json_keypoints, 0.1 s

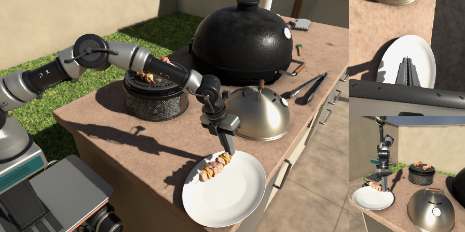R 542 -548 90, 20 -29 -93, -7 -96 29, 2. Camera -66 -810 743, 60 52 -61, 65 -76 -1
{"arm": {"points": [517.7, -512.6, 202.3, 542.9, -537.2, 87.0, 541.4, -558.5, 93.4]}}

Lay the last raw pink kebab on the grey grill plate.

{"arm": {"points": [517.9, -512.4, 202.5, 542.7, -538.0, 87.5, 541.4, -557.5, 93.4]}}
